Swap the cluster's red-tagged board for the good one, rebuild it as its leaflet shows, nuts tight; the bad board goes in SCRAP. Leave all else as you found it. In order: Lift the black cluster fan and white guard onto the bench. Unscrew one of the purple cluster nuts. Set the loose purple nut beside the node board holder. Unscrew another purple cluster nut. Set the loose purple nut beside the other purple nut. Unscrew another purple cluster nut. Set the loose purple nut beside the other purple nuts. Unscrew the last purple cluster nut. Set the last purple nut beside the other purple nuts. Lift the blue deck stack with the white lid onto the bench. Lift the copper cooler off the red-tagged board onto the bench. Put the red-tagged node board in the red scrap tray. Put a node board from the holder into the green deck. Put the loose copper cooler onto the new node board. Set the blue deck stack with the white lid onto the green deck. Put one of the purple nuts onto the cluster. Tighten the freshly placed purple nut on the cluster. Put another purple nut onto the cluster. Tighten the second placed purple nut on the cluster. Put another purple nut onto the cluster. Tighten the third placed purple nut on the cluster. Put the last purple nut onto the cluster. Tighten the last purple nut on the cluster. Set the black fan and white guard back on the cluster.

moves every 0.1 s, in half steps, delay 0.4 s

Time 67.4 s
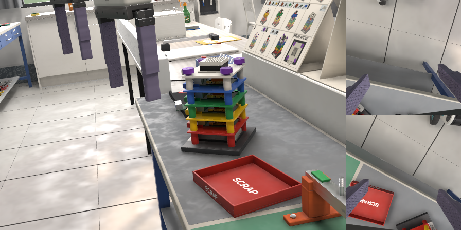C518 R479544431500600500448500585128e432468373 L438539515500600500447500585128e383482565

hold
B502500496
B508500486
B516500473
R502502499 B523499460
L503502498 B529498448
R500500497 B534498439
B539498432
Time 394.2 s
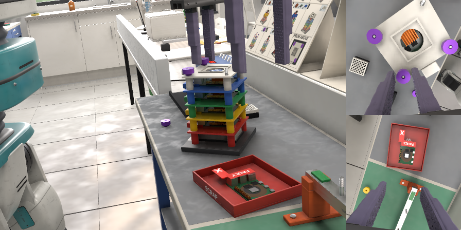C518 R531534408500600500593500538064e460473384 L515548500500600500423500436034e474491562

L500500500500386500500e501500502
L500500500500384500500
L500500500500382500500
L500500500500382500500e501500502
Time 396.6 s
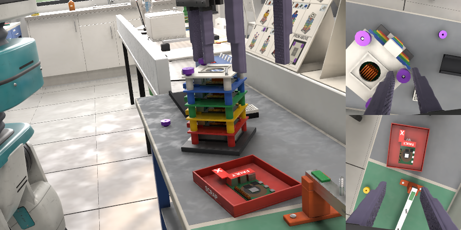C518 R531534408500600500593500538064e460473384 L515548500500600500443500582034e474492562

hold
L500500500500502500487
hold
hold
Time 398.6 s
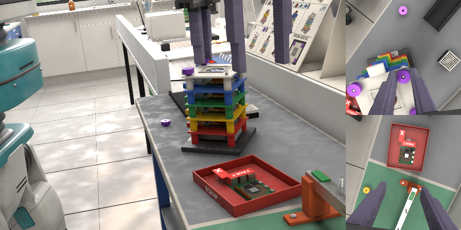C518 R531534408500600500593500538064e460473384 L514548500500600500563500578025e474492562

L500500497498616501500
L500500497500618500500
L500500497500618500500e501496502
L499500498500618500500
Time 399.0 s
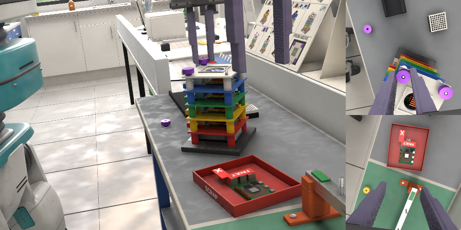C518 R531534408500600500593500538064e460473384 L515548501500600501600500501025e474491562

L499500498498618501500
L499500498498616501500
L499500498500616500500e501496502
L499500498500618500500
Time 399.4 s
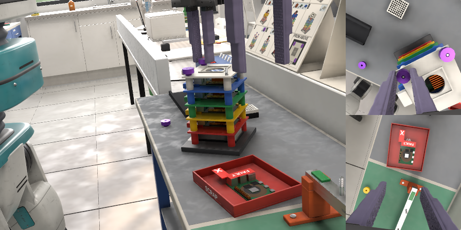C518 R531534408500600500593500538064e460473384 L515548500500600501564501423025e474491562

L500500500500618500500
L500500500500614500500
L500500500500578500500
L500500500500532500500
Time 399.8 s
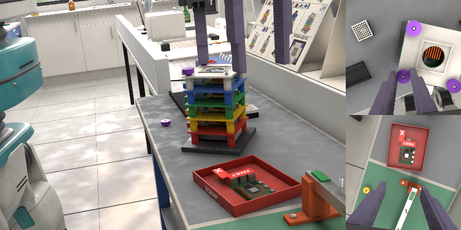C518 R531534408500600500593500538064e460473384 L515548500500600500481501402025e474491562

hold
hold
L500500500500498500514
L500500500500498500508
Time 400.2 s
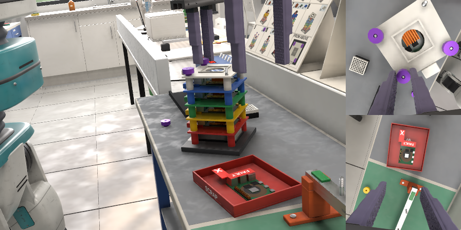C518 R531534408500600500593500538064e460473384 L515548500500600500424500435025e474491562

hold
hold
hold
hold
L500500500500498500500
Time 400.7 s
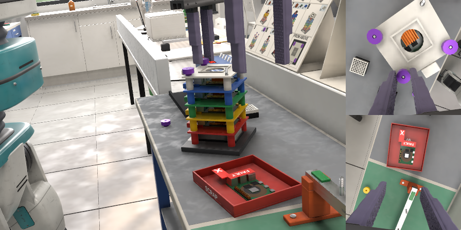C518 R531534408500600500593500538064e460473384 L515548500500600500424500436025e474491562

L500500500500460500500e501494502
L500500500500414500500
L500500500500390500500
L500500500500384500500e501500502
